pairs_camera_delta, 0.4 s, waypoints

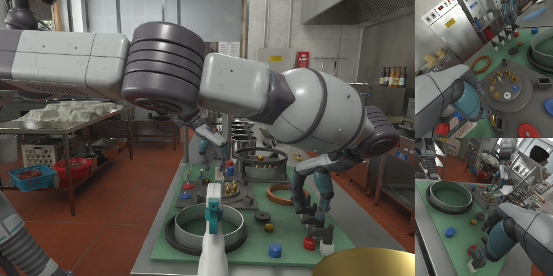R 264 179 745, -2 97 24, -46 -22 86, 45, tips 21 25 154, 30 91 155, 6 91 155. L 26 113 1148, 1 97 23, -97 -5 25, 18, tips 21 -31 154, 23 -85 155, 9 -55 93. Camera 466, 1 -97 -22

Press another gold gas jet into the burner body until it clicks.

R: position x=+0 y=+0 z=+0 grip=+1 thumb thumb_x=+0 thumb_y=-1 thumb_z=+0 index index_x=+0 index_y=+0 index_z=+0 middle middle_x=+0 middle_y=+0 middle_z=+0 | L: position x=-23 y=+7 z=+22 rotation rx=-0.7 ry=+21.6 rz=+5.0 grip=+1 thumb thumb_x=+0 thumb_y=+0 thumb_z=+0 index index_x=+0 index_y=+0 index_z=+0 middle middle_x=+0 middle_y=+0 middle_z=-1
